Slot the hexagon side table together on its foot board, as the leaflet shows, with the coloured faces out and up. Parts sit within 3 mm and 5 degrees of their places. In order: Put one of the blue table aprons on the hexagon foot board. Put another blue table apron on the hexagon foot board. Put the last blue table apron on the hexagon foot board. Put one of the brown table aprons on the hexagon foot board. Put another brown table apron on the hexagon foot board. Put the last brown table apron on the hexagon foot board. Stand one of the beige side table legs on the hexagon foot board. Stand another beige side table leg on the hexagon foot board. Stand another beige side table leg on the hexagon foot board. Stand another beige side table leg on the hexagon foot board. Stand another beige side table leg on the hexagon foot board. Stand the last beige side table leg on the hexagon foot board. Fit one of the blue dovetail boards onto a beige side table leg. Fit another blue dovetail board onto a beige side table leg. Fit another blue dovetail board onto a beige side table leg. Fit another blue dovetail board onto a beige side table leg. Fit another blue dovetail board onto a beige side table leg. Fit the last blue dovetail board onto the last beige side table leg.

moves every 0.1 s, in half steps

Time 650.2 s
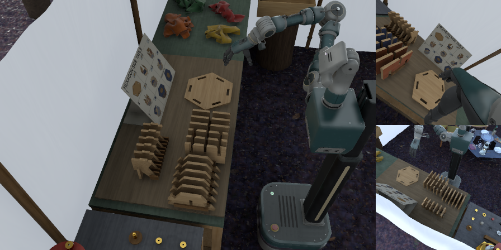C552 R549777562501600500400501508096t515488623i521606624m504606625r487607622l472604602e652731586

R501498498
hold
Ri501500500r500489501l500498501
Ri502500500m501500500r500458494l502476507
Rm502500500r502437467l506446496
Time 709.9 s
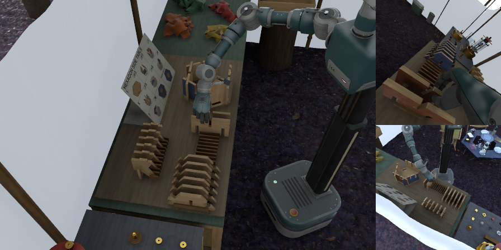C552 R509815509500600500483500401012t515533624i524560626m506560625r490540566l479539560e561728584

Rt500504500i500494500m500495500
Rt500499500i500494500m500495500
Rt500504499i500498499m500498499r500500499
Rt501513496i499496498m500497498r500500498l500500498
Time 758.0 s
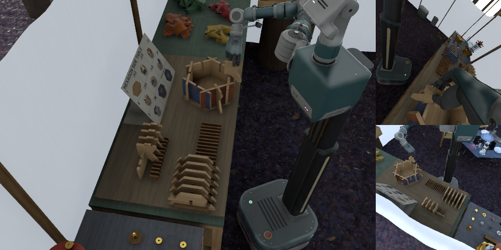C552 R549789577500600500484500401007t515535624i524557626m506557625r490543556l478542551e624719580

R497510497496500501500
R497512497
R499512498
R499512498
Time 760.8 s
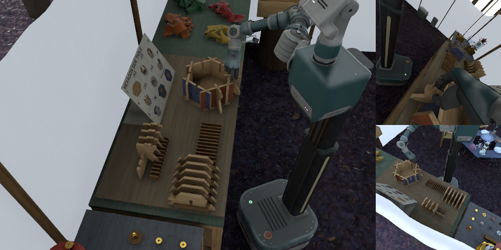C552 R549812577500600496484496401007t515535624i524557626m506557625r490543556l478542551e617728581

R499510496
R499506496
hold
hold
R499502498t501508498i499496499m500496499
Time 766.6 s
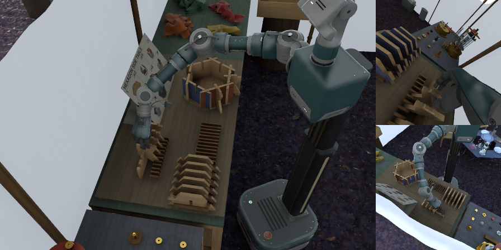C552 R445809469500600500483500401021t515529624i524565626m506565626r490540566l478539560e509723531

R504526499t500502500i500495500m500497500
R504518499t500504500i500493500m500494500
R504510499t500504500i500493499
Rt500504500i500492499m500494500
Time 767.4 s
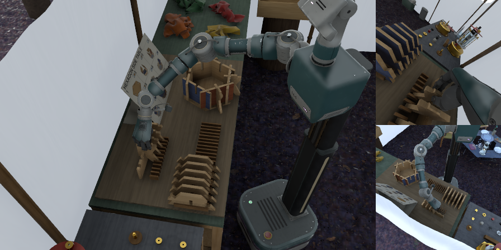C552 R445813469500600500483500401010t515531625i524555626m507556626r490540566l478539560e509727529

Rt501518494i498492497m499495496r500500497l501501497
Rt501518494i498492497m499493496r500500497
R504492499r500500497l501500497
R504482499t502516495i498491497r500500497l501500498
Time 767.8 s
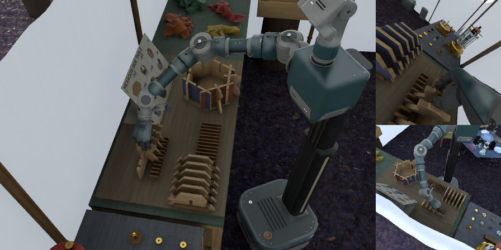C552 R445813469500600500483500401007t515533624i524555626m506556625r490540562l479540556e509726530

R504464499r500500497l500500498
R504446499r500500497l500500498
R503420497e496450516
R504398499r500501497l500501498e497438519
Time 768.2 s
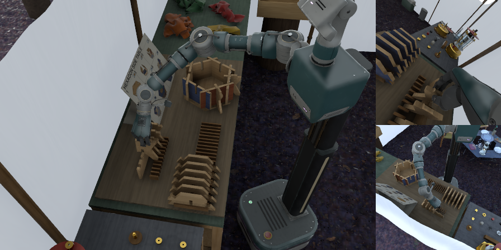C552 R445804470499600500483500401007t515533624i523555626m506556625r490540559l479540554e509720533

R504378499e502432524
R506372507e508436531
R516378529500508500500i498491496m500493497r500501499l500501499e524434550
R528398559500520500500
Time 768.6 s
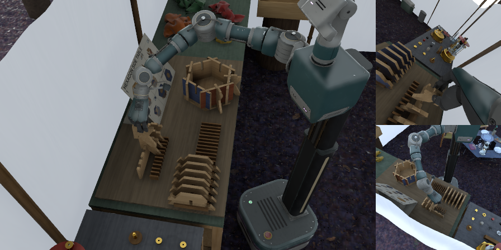C552 R446779471499600500481500402007t515533624i523555626m506556625r490541557l478541552e512706541

R541436591502542499500
R549470607499562498500r499501499
R551494604499572498500e588498605
R548498595499574498500e586516591
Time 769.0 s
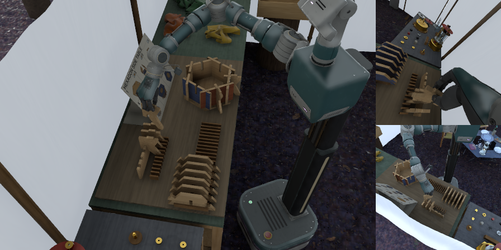C552 R454771492500600501447500415007t515533624i523555626m506556625r490542556l478541551e527699562

R542500586500576500500e583532577
R539500583500576500500e577530562
R537498583500576500500
R536498581500576500500
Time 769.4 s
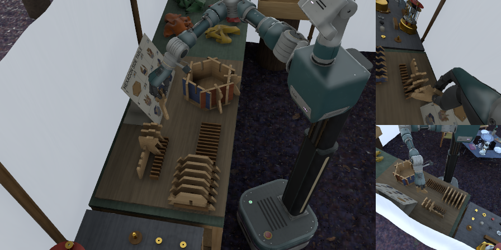C552 R462771509500600500412500453007t515533624i523555626m506556625r490542556l478541551e543705575

R533498578500576500500
R533500576500576500500
R532500574499576498500
R534500574499576498500
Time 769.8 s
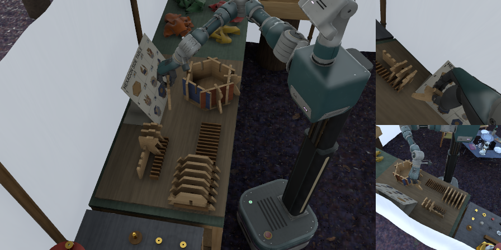C552 R468771525500600500400500504007t515533624i523555626m506556625r490542556l478541551e553709581

R532500572501576498500
R532500572502576499500
R532500572502576499500
R534500572499576498500
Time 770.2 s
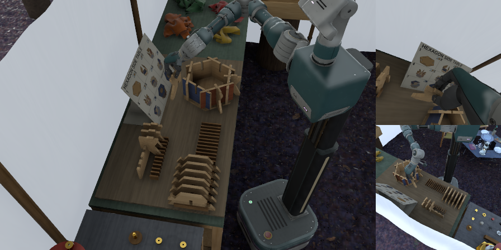C552 R474771540499600500416500553007t515533624i523555626m506556625r490542556l478541551e557710583

R534500572499576498500
R534502572501576498500
R532500572501578498500
R532500572499576498500
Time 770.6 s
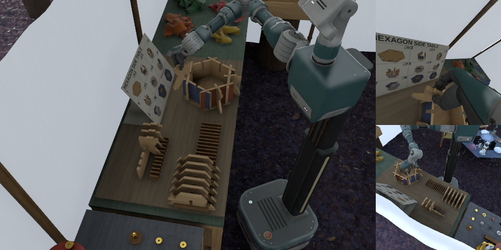C552 R480771555500600500454500589007t515533624i523555626m506556625r490542556l478541551e557710583

R534500574499576498500
R535500576499576498500
R535500576499576498500
R535500578499576498500
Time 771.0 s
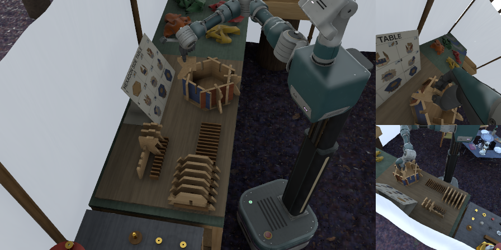C552 R486771570500600499505501600007t515533624i523555626m506556625r490542556l478541551e558710583

R538500581501576498500
R539498583502576499500
R539500585500574500500
R541500591500574500500
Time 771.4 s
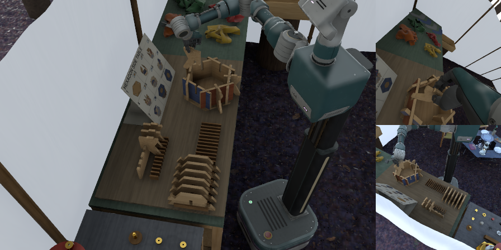C552 R494772587500600500555500584007t515533624i523555626m506556625r490542556l478541551e559710584

R545502598500574500500
R548506601500574500500
R544532596500564500500
R538558581500550500500
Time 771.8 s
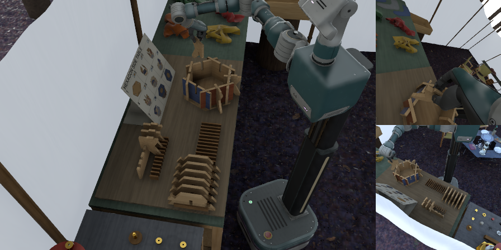C552 R502774607500600499588501547007t515533624i523555626m506556625r490542556l478541551e560710584

R524570552502528499500
R512562522
R504544501
R503526497
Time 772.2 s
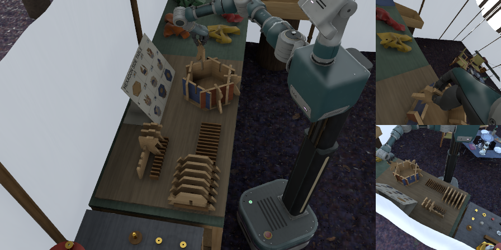C552 R505787614500600500593500536007t515533624i523555626m506556625r490542556l478541551e556710582

R503510497
hold
hold
hold
R503500497500502500500
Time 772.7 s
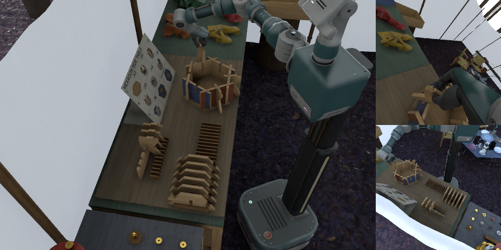C552 R505789614500600500593500536007t515533624i523555626m506556625r490542556l478541551e555710582

R504504499498504501500
R504506501498506501500
R504508501498508501500
R504510499498508501500
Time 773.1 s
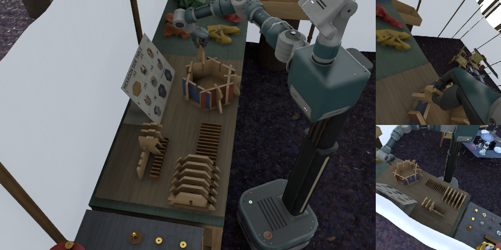C552 R505791615500600499595500531007t515533624i523555626m506556625r490542556l478541551e554710581

R504510499
R506510498500502500500
R506510498500502500500
R503510497
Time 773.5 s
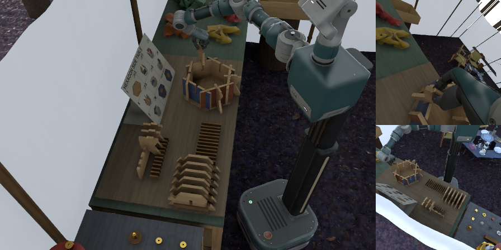C552 R505793615500600498596501529007t515533624i523555626m506556625r490542556l478541551e552711581

R503510497
R503510497
R504510499
R504510499
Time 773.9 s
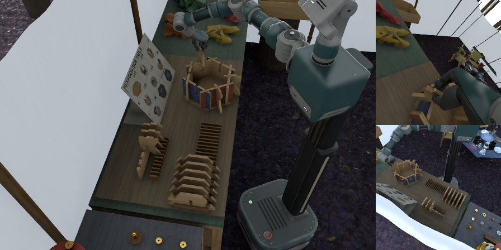C552 R505796615500600498596501529007t515533624i523555626m506556625r490542556l478541551e550711580

R505510497
R505508497
R503508497
R503508497
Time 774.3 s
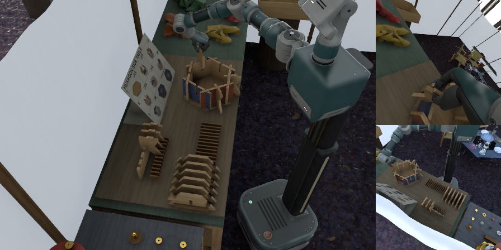C552 R505798615500600498596501530007t515533624i523555626m506556625r490542556l478541551e549712579

R503508497
R503504497
hold
R504498499
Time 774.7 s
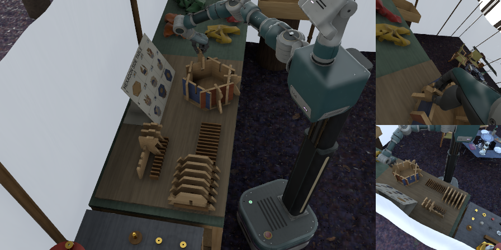C552 R505799614500600498596501530007t515533624i523555626m506556625r490542556l478541551e548712579

hold
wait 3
R505498497
R505498495
hold
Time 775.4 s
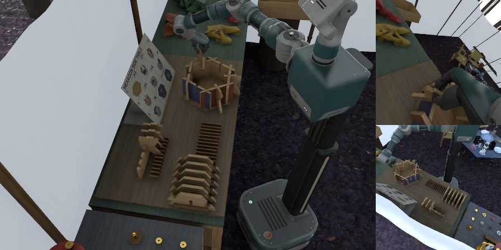C552 R505800614500600498596501530007t515533624i523555626m506556625r490542556l478541551e549712579

hold
hold
R506504498
R505514497
R503530497
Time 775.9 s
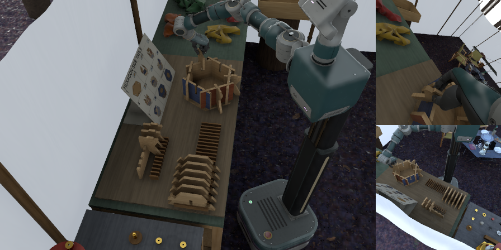C552 R505802614500600498596501529007t515533624i523555626m506556625r490542556l478541551e548712579

R503540497
R503544497
R503538497
R504528499
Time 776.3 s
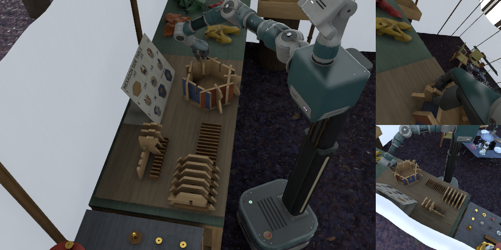C552 R505810614500600498596500530007t515533624i523555625m506556625r490542556l478541551e543715575

R506518498
R505510497
R503506497
hold
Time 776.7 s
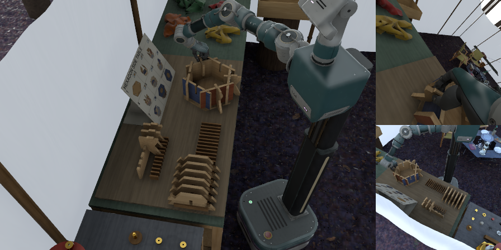C552 R505813615500600499596500530007t515533624i523555625m506556625r490542556l478541551e541717574

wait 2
Rt502512497i499494498m500495498r500501500
R505496497t501504499i500498499m500498499r500501500
R505488497t500499500i500501500m500501500r500499500
R503476497t500499500i500501500m500501500r500499500
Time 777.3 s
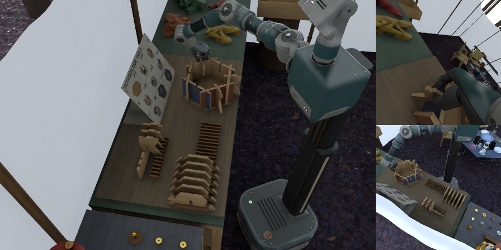C552 R505812614500600498596501530009t515532625i524556626m506557626r490543556l478541551e542717574

R503452495500496500500t500499500i499502500m500502500
R500430485500486500500t500498500i500502500m500502500
R488428454500464500500t500495500i500507500m500507500r500500501l500499501
R471438421500442500500i500509500m500508500r500498503l500499504
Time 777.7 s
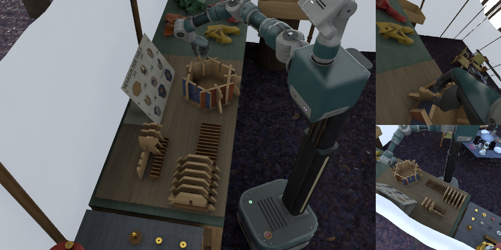C552 R504801611500600498592501540016t515529625i523559626m506561626r490542557l478541552e550712580

R459462401502428499500t500498500i500507500r500499506l500499503
R457482400502424501500t500501500i500502500m500501500r500499504l501498503
R460496403500424500500l501498503
R463498408500424500500r500500502l501499503
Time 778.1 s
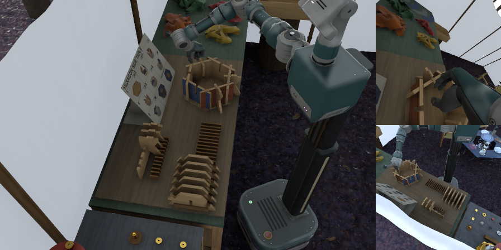C552 R496796592501600499560500580023t515528625i523565626m506565626r490540562l478539556e553711581

R467498414500424500500t500501500r500500502
R468498418501424502500r500500502l501500502
R471498421500426500500r500500502
R471498421500426500500r500500502
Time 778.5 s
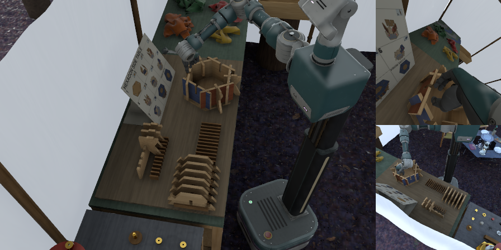C552 R488796576501600500512500599022t515529625i523565626m506565626r490540564l479538559e552711581

R469498423498426501500l500501501
R470498425499424502500r500500501
R472500427501424502500
R472498427501424502500
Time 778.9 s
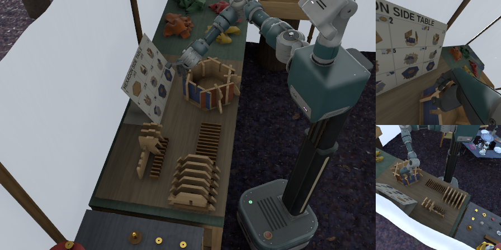C552 R482797561501600500460500592021t515529625i523565626m506565626r490540566l479539560e552711581

R472498427501426502500
R472498427498426501500
R472498427498426501500
R471496429499426502500
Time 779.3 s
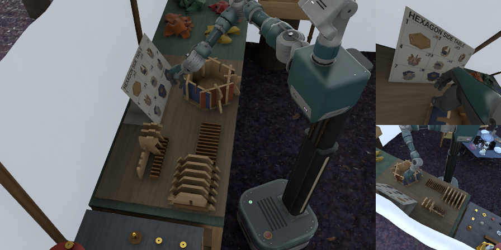C552 R476797546501600501420501560021t515529625i523565626m506565626r490540566l479539560e552711580

R473498429499424502500
R473498429501424502500
R472498427500426500500
R470498427500426500500
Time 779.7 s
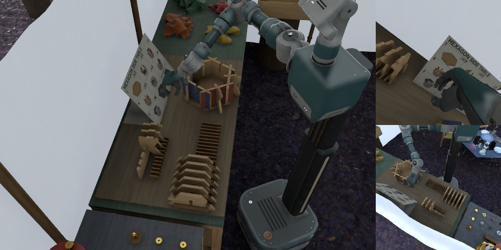C552 R470797532501600501401501512021t515529625i523565626m506565626r490540566l479539560e549712579

R469498423498424501500
R470498425499426502500
R470498425499428502500
R473498429501432502500e441484464
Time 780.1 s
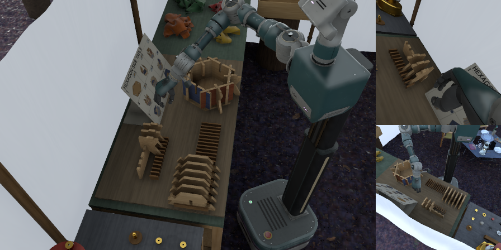C552 R463797517501600501408501461021t515529625i523565626m506565626r490540566l479539560e542713575

R471498429501436502500e432472454
R469494432501438502500e437482451
R472500427500438500500e445518450
R470500417500432500500
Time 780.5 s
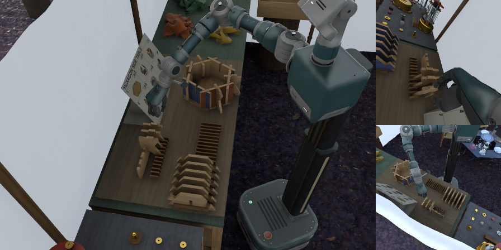C552 R456797503500600501433501426021t515529625i523565626m506565626r490540566l479539560e529710565

R464506406500428500500
R460514397500428500500
R465524402498436501500
R478530431498458501500
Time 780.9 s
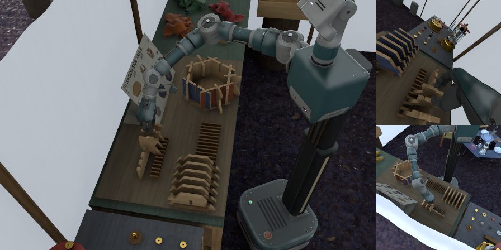C552 R448800483501600500475501403021t515529625i523565626m506565626r490540566l479539560e516720547

R491528467499480502500
R500516492501494502500
R504504499
hold
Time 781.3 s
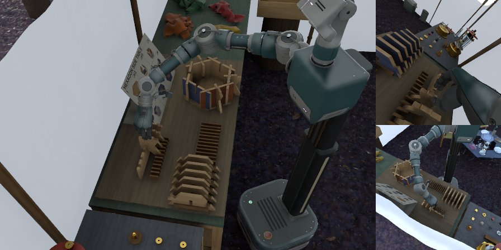C552 R447804479500600500484500401021t515529625i523565626m506565626r490540566l479539560e513724541

hold
hold
hold
hold
R502498501
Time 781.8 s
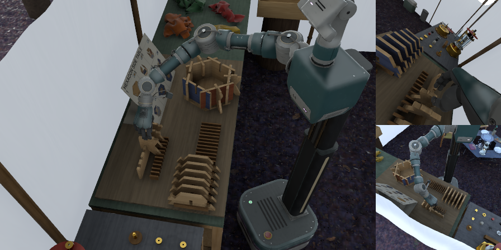C552 R447804479500600500484500401021t515529625i523565626m506565626r490540566l479539560e513724541

hold
R502498499
hold
hold
R503504497
